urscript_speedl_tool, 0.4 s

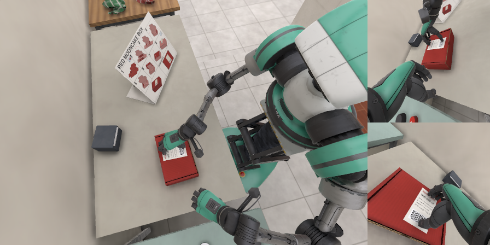R -72 762 203, -1 100 0, -97 -1 -26, 74, tips 15 3 125, 21 92 126, 4 92 126, -12 91 121, -27 91 108. L 67 700 -7, -1 100 -1, 81 0 -59, 30, tips 15 -25 125, 21 -69 125, 4 -69 125, -12 -70 121, -27 -72 109. Base. Camera 1639, -3 91 41, 100 3 0

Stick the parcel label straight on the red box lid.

speedl(in_tool([0.000, 0.001, 0.028, 0.00, 0.00, 0.00]), a=5) # right
rq_move(60) # right
set_thumb([0.000, 0.000, 0.000]) # right
set_index([0.000, 0.000, 0.000]) # right
set_middle([0.000, 0.000, 0.000]) # right
set_ring([0.000, 0.000, 0.000]) # right
set_little([0.000, 0.000, 0.000]) # right
speedl(in_tool([0.000, 0.000, 0.000, 0.00, 0.00, 0.00]), a=5) # left
rq_move(176) # left
set_thumb([0.000, 0.000, 0.000]) # left
set_index([0.000, 0.000, 0.000]) # left
set_middle([0.000, 0.000, 0.000]) # left
set_ring([0.000, 0.000, 0.000]) # left
set_little([0.000, 0.000, 0.000]) # left
set_base([0.000, 0.000, 0.000])
